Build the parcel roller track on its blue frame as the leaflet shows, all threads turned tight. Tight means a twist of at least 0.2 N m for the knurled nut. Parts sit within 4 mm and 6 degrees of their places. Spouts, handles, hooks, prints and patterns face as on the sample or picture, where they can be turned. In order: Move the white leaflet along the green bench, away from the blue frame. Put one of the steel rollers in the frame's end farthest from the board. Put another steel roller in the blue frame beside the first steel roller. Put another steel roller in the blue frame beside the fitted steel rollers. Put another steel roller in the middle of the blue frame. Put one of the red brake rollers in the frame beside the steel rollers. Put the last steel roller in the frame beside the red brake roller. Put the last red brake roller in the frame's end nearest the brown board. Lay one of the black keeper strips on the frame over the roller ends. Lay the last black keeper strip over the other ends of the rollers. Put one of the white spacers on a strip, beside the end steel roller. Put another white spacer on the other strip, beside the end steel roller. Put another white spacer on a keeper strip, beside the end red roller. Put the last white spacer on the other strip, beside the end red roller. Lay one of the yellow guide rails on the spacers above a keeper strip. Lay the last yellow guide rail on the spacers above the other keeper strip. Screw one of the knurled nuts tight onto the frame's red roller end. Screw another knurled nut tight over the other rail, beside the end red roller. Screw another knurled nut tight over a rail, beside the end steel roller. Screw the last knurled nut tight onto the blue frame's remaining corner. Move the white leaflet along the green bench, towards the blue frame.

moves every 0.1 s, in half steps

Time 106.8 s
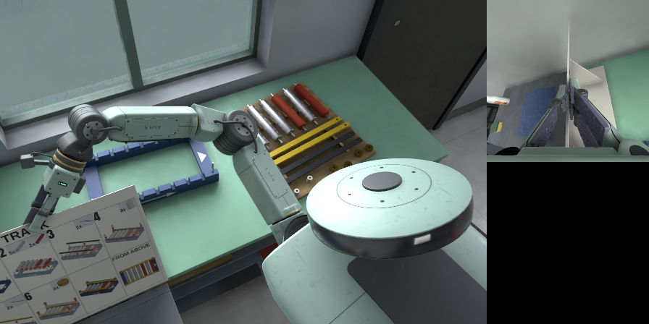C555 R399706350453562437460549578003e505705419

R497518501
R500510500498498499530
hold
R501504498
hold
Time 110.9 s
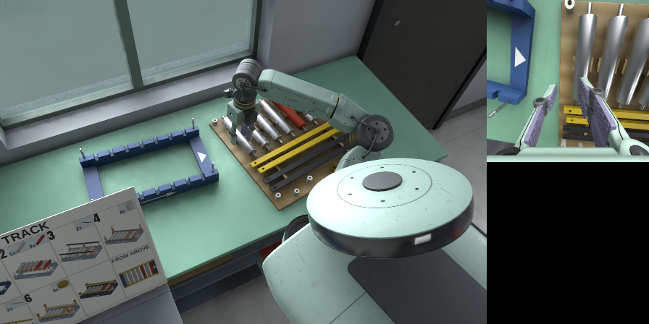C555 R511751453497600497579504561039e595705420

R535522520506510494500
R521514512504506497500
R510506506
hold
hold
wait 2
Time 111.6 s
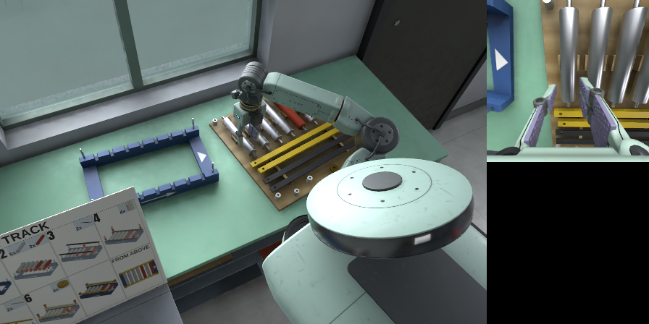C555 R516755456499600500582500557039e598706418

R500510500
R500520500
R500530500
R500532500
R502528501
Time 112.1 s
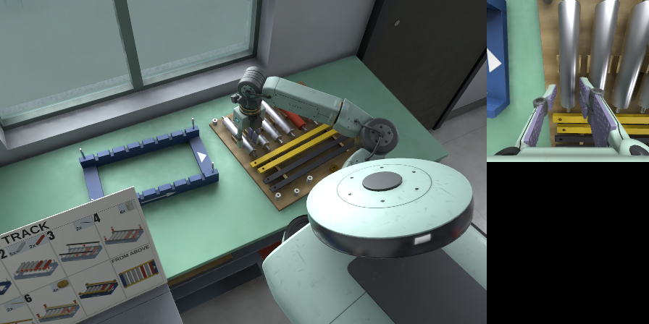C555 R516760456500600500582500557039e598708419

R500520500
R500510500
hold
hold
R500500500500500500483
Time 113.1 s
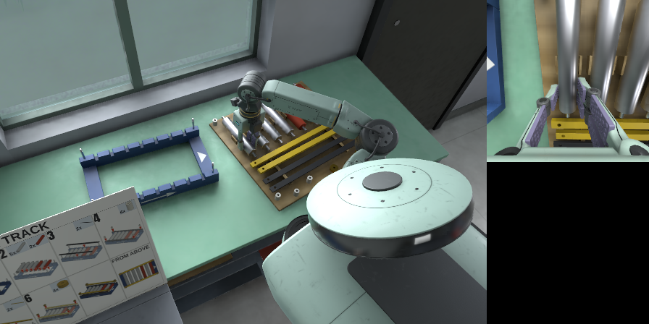C555 R516762456500600500582500557031e599709419

hold
hold
R500488500
R500474500
R500446500
R495424497
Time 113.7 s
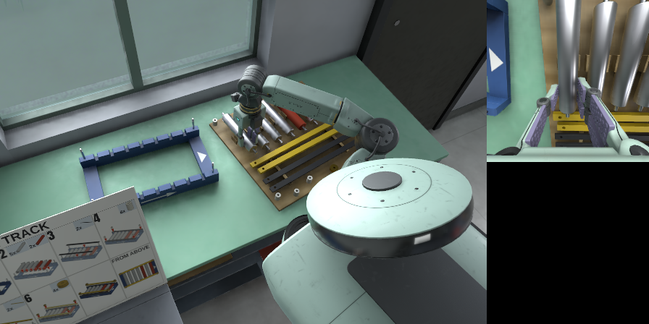C555 R516755456500600500582501557031e598707419

R473412483
R450420463501502498500e460478514
R429446446501504498500e448486523
R413468438500506500500
R405488433500506500500e432490526
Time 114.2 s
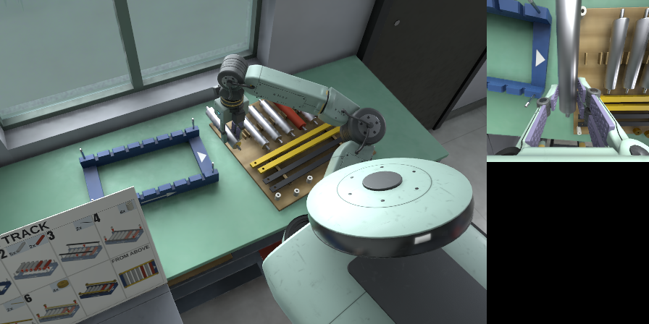C555 R503741446500600500584500554031e587700421

R402496433499506502500e426506534
R403502436499506502500e422502529
R402500438499506502500e411502528
R397498438502506501500e402508527
R394500443502506501500
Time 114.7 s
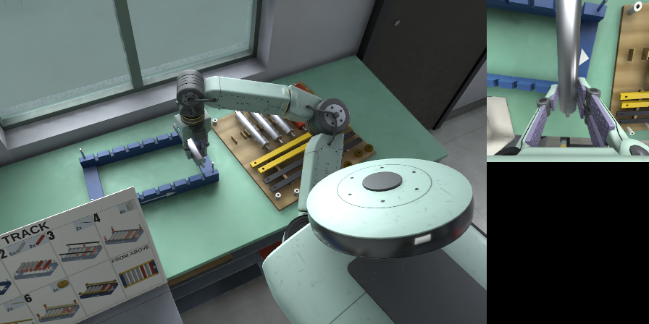C555 R475741428501600500587499549031e565701429

R394502447501506503500
R393498449499506502500e395502503
R394498452501506503500e388518503
R392500455502506501500e387514494
R390502459502506501500
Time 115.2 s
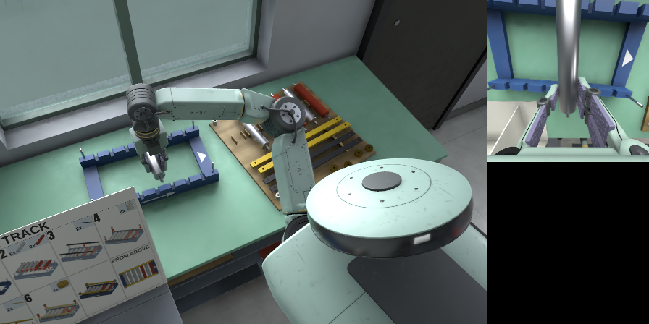C555 R447741416501600500590499545031e537702429

R391500462501506503500
R389502465501506503500
R389506469501506503500
R395518471502506501500
R408532476502506501500
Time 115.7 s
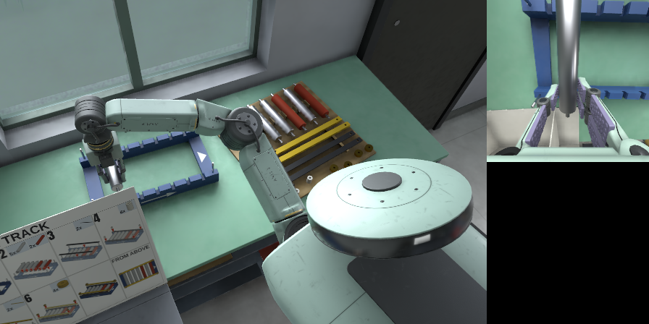C555 R420744407501600500592499540031e509703420

R436544483
R463550493501502503500
R487540499
R496526503
R499512502
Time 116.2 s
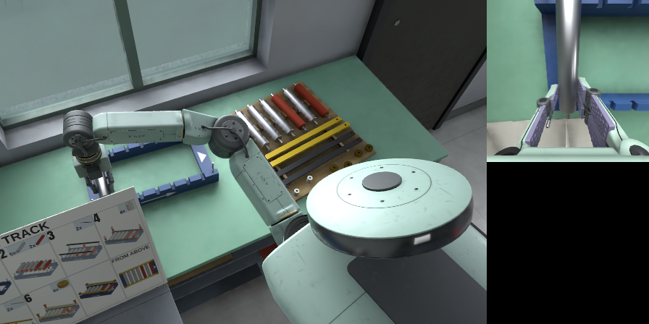C555 R413753405500600500592500538031e501708417

R502504501
hold
hold
hold
R500506500
R502516501
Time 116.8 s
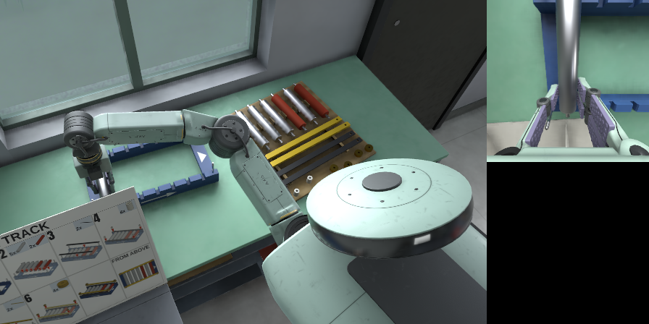C555 R413754405500600500592500538031e501708417

R501524503
R499524502
R500518500
R501512498500500500510
R500504500502500501504
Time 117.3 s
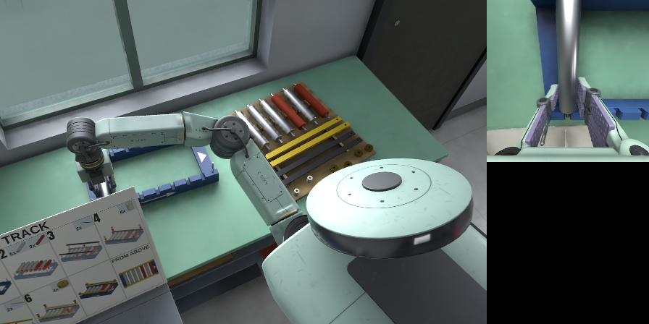C555 R413759406500600500592500538031e502711419

hold
R500500500500500500500
hold
R500500500
hold
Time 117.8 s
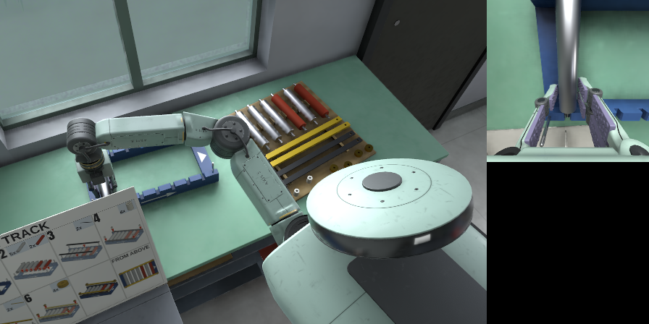C555 R413759406500600500592500538035e502711419

hold
hold
hold
hold
R500488500
R500474500
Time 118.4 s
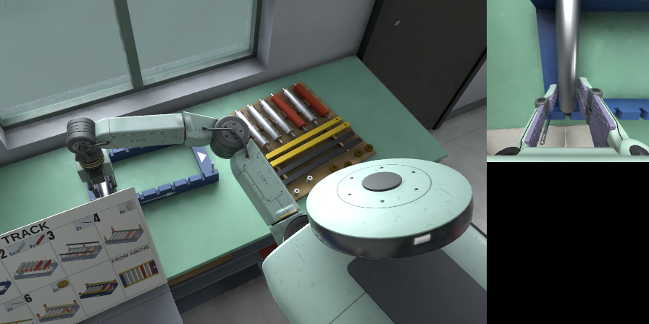C555 R413758406500600500592500538035e502710419

R502450501
R510434503500500500504
R536430518500498500500
R565438535500496500500
R589458546500494500500
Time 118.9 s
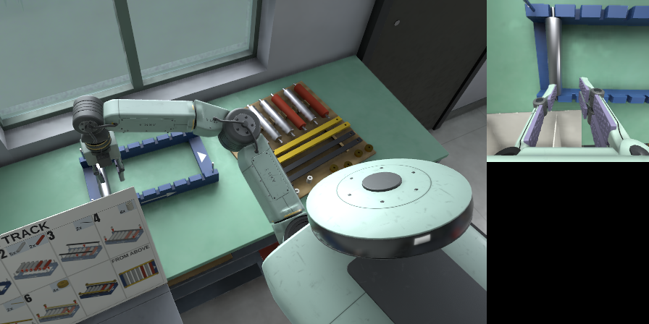C555 R420744409500600500592500540039e508703419

R596478549
R600494551500496500500
R601500552498494499500
R604504552499494497500e600510534
R604504552499494497500
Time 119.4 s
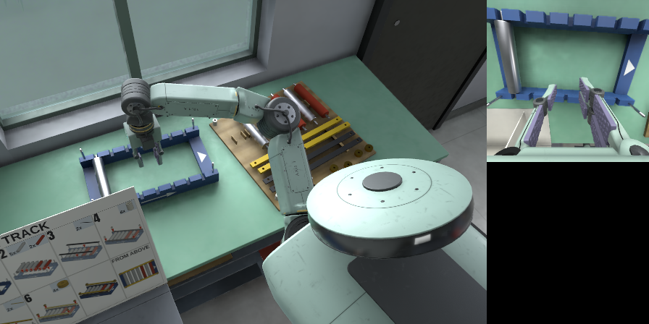C555 R448741423499600501590500544039e533702429

R603504553
R603504553498496499500
R604504552498494499500
R602504551500494500500
R601504552501494498500
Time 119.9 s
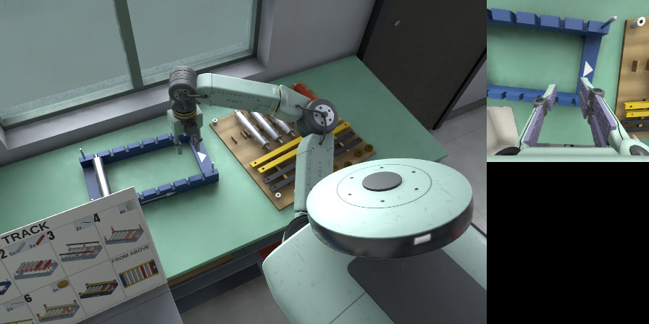C555 R471742435499600500588501548039e559705432

R601504552501494498500
R601504552499494497500
R603504553e582528489
R602504551500496500500e579522482
R602506551500494500500e580498467
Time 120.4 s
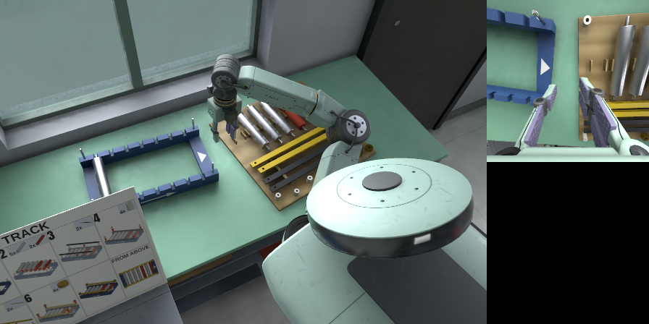C555 R498743449499600500586501552039e582711429

R598506550e573492463
R600510551501496498500
R593518548501496498500
R582526542501496498500e554500466
R560534532500496500500e539494471
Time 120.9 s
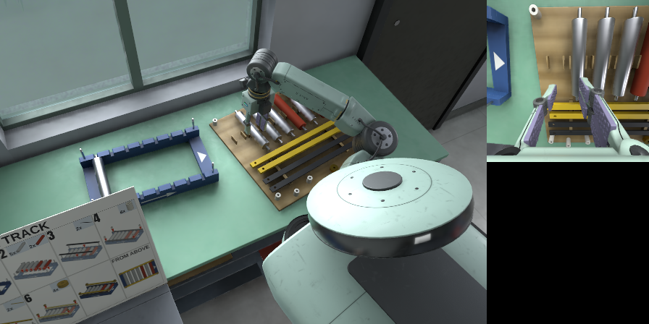C555 R523748462500600500583500555039e599712420

R539538520
R519536511
R505526503
R500510500501500498500
R500504500
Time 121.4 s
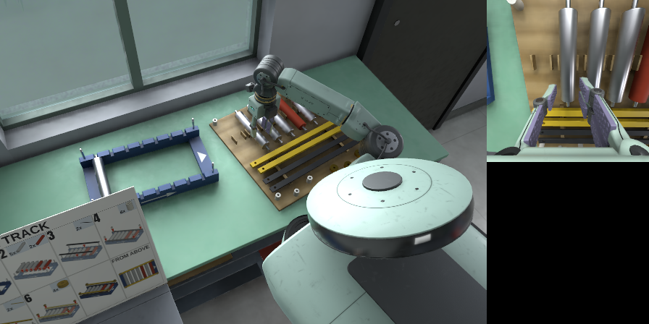C555 R527754464500600500583500556039e603714418

hold
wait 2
R500508500500498500500
R502520501
R502532501
R502534501
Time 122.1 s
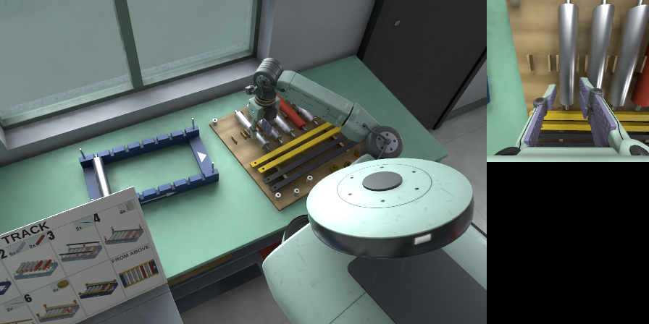C555 R527758464500600500582500557039e603715418

R500528500
R500520500
R501512498
hold
R500500500
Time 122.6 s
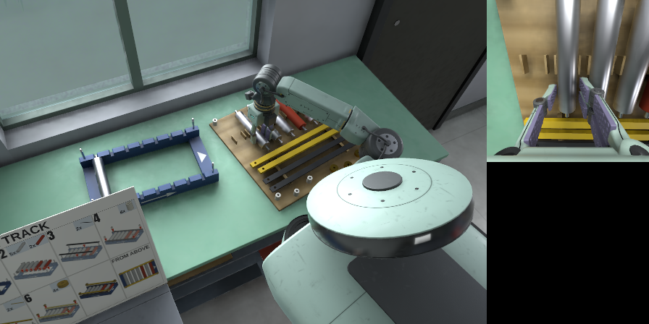C555 R527762464500600500582500557039e604717419

R499500502500500500483
hold
R500500500
hold
hold
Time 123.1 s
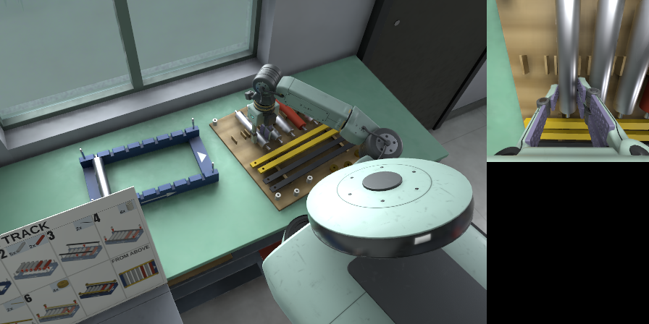C555 R527762464500600500582500557031e604718419

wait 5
R503498499
hold
hold
hold
R502486501
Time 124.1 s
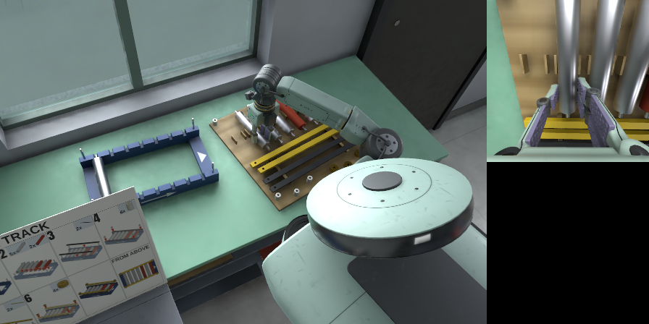C555 R527762464500600500582500557031e604718419

R502472501
R502444501
R497422498
R478404490
R457408478500502500500
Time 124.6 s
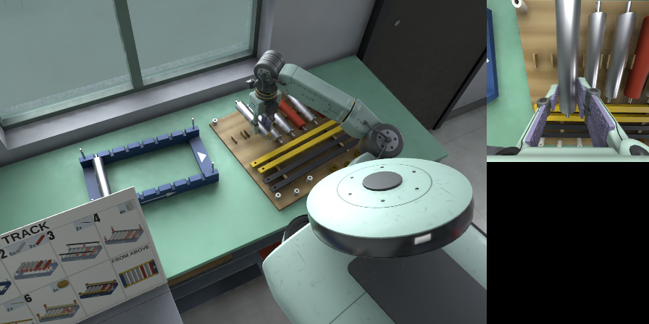C555 R526748463500600500582500557031e601710418

R427430463500504500500
R407458453500506500500
R395482446500506500500
R393494445500506500500
R393504445501506503500
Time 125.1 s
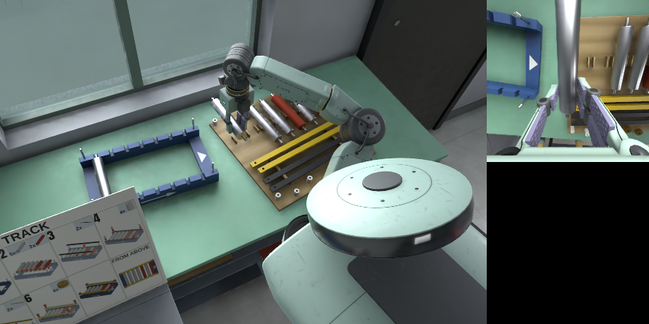C555 R504737451501600500585499553031e586700422

R393504445501506503500e424490524
R393504445499506502500e417510534
R392504446500506500500e409512531
R392504446502506501500
R393502445502506501500
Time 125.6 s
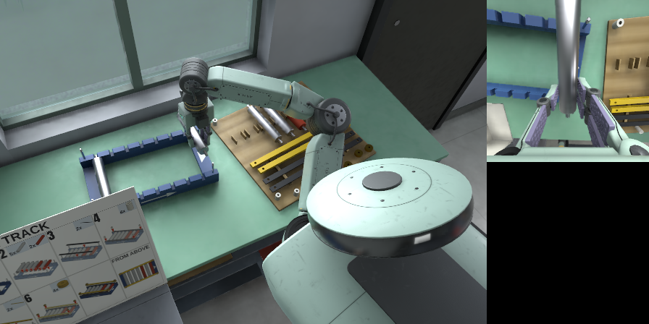C555 R476739438501600500588499548031e563700429

R393502442501506503500e401502509
R393504445499506502500e396518510
R394506447499506502500e396514501
R395504446501506503500e397502488
R397506447502506501500
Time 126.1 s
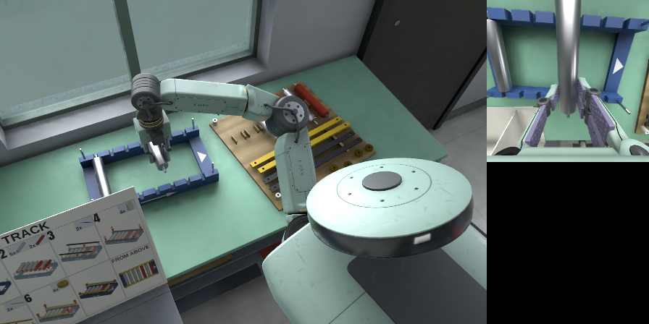C555 R449740423501600500590500543031e536701429

R399510448502506501500
R401522451501506503500
R411534454501506503500
R437546469
R464550482
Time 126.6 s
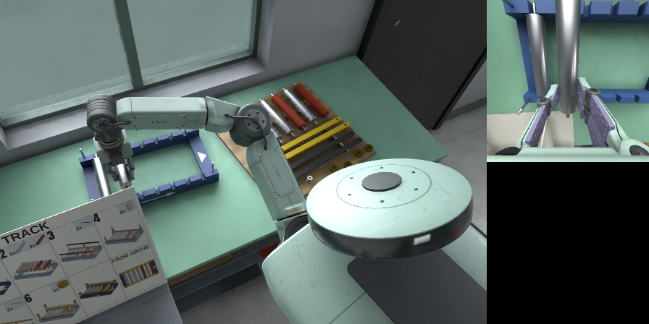C555 R426747411501600500592499539031e514703423

R485542494
R497526498
R499512502
hold
hold
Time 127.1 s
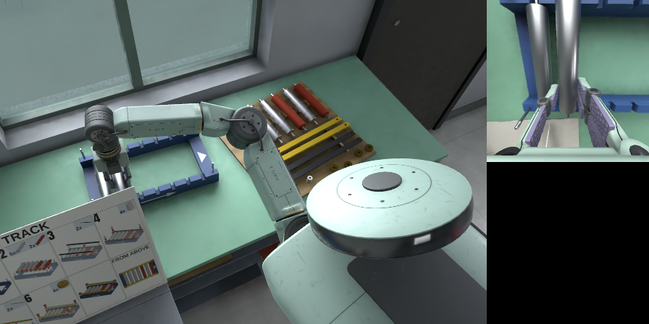C555 R424754410500600500592500539031e513706423

hold
hold
R502508501
R502518501
R500526500
R500524500
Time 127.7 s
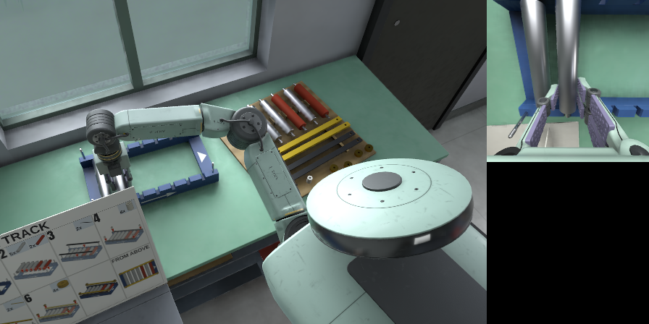C555 R424757410500600500592500539031e513708424

R500518500
R500510500500500500510
R500504500502500501504
hold
hold
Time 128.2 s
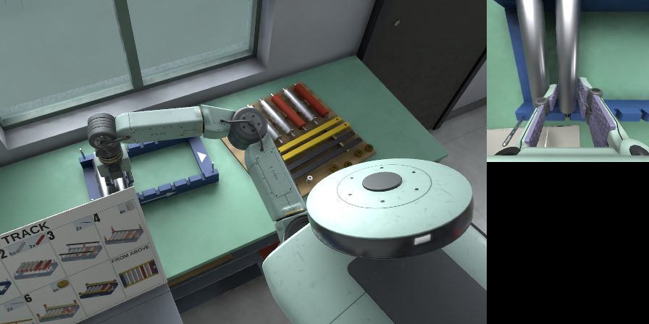C555 R424759410499600500592500539035e513709425

hold
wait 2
R500498500
R500490500
R500476500
R502452501
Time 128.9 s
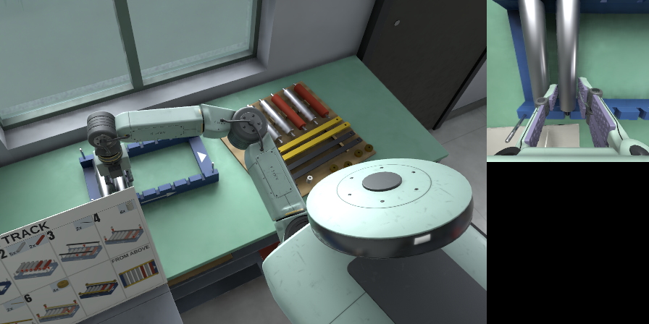C555 R424757411499600500592500539035e513708424

R510430503498500499504
R536426518500498500500
R565436535500496500500
R590460548500496500500
R597480552499496497500
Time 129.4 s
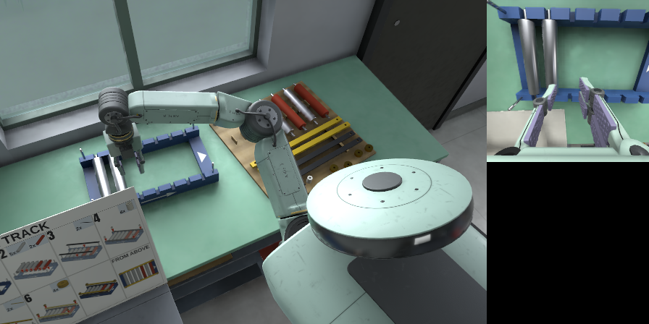C555 R436742417499600500591501540039e524701426

R600494554499494497500
R600500554500494500500
R603504553500496500500e600514522
R603504553500496500500
R600504554499494497500
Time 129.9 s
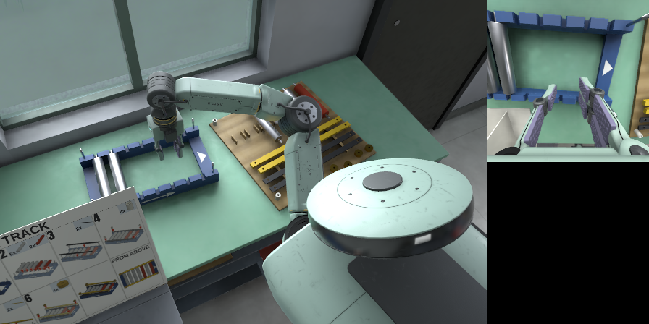C555 R459741429499600500590501544039e550702431

R600504554499494497500
R602504555499494497500
R603504553
R602504555500496500500
R599504553500494500500
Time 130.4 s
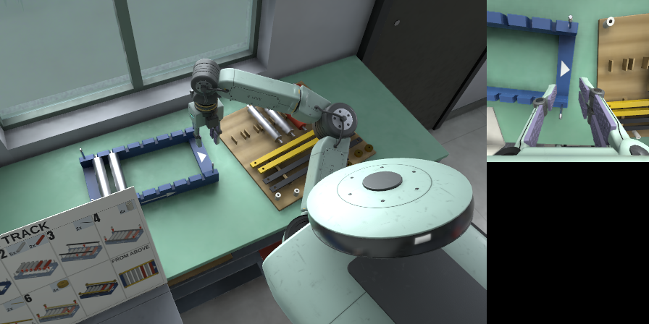C555 R488742444499600500587501548039e574707430

R599504553501494498500
R600504551501494498500
R601504552e571500467
R600504554498496499500e567494462
R602506555499496497500e560504467
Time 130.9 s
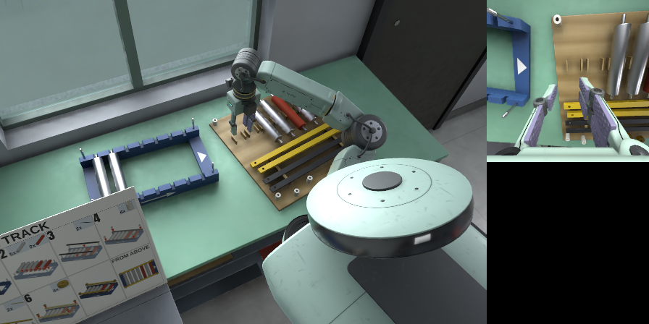C555 R514743458499600500585501552039e593709423

R599508553501494498500
R592518549e549508470
R583526544500496500500e544498467
R564536534500496500500e533500475
R539540520e523516488
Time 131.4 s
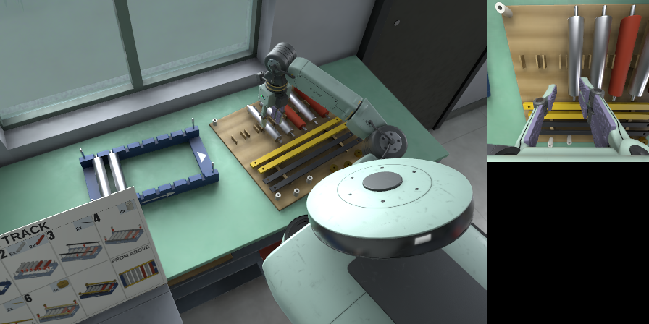C555 R536749470499600500583501556039e605711416

R517536510
R507524504
R500512500
hold
hold
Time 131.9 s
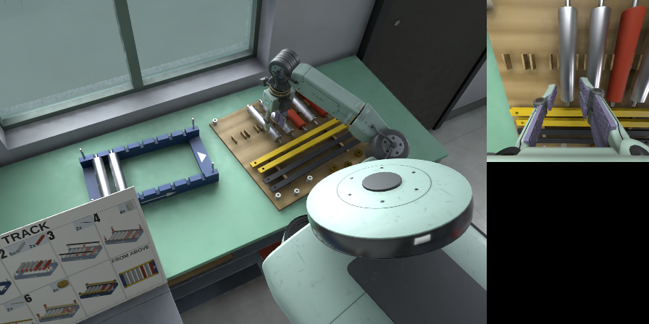C555 R538754471500600500583500556039e607714415

hold
hold
R500508500
R499518502500498500500
R501530503
R500534500
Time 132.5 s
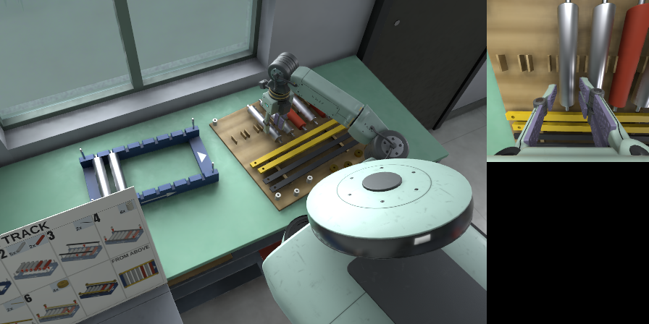C555 R538758471500600500582500557039e607716416

R501530498
R500522500
hold
R500504500
hold
R500500500500500500483
